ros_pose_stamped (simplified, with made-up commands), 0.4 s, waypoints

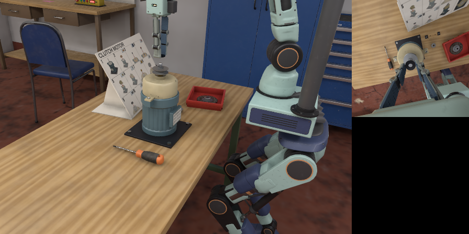R 422 208 323, 0 0 -100, -1 -100 0, 33. Base. Camera -41 1136 606, 35 -82 -46, -91 -41 4
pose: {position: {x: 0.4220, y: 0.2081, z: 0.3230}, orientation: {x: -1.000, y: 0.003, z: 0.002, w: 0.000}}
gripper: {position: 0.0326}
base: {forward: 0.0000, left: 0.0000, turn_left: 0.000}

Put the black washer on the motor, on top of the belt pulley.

pose: {position: {x: 0.4213, y: 0.2073, z: 0.3090}, orientation: {x: -1.000, y: 0.003, z: 0.003, w: 0.000}}
gripper: {position: 0.0003}
base: {forward: -0.0001, left: 0.0001, turn_left: 0.000}
